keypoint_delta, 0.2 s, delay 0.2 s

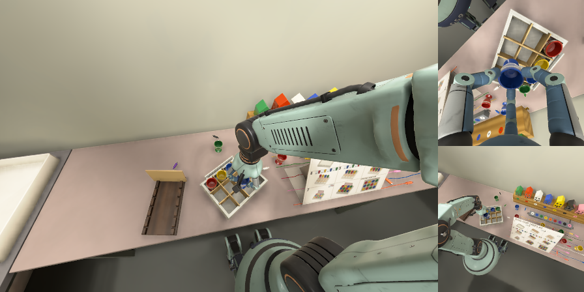R 90 499 225, 2 100 1, -56 0 83, 40, tips 0 -28 146, 25 14 146, -23 13 146. Base. Camera 685, 0 80 60, 100 0 0

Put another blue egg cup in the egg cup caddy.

R431528489486500510507499488t500514495i481491491m518488491 B500500500
